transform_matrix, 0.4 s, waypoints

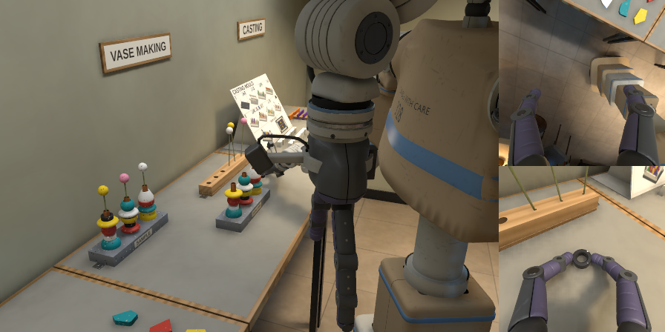R 329 -713 15, 40 -71 -58, -87 -49 0, 26, tips 0 -21 146, 0 21 146. L 324 367 371, 0 0 -100, 0 -100 0, 126, tips 0 75 146, 0 -74 147. Base. Camera 418 744 640, -3 -93 -38, -100 3 -1
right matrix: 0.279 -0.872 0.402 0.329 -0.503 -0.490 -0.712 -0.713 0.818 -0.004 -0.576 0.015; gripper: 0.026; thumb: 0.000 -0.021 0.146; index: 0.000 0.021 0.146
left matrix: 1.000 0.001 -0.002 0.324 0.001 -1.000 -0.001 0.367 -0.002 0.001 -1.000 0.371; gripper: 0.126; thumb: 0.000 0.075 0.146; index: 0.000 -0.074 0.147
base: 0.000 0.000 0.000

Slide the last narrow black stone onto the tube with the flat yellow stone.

right matrix: 0.337 -0.813 0.476 0.346 -0.467 -0.583 -0.665 -0.672 0.817 0.001 -0.576 0.082; gripper: 0.011; thumb: 0.000 -0.017 0.145; index: 0.000 0.016 0.145
left matrix: 1.000 0.001 -0.003 0.324 0.001 -1.000 0.000 0.367 -0.003 0.000 -1.000 0.371
